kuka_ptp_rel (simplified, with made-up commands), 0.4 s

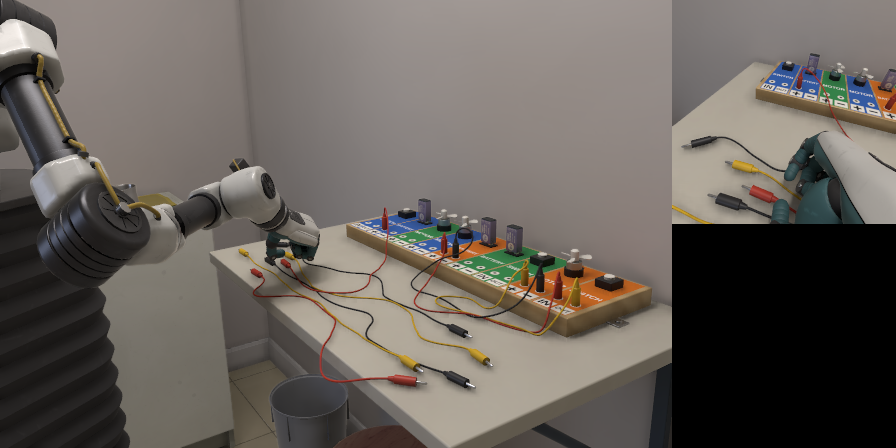R joints -24 43 119 21 -44 68, 393 -345 888, 25 42 -87, 86 -51 0, 11, tips 17 29 106, 17 66 108, 7 44 74, -10 41 65, -21 39 60. Torso joints 412. Base. Camera -479 -1007 1261, 81 51 -28, 52 -85 -5

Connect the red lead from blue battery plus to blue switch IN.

PTP_REL {A1 0.30, A2 -0.15, A3 -0.27, A4 0.22, A5 -0.04, A6 -0.36}
GRIP(10.9)
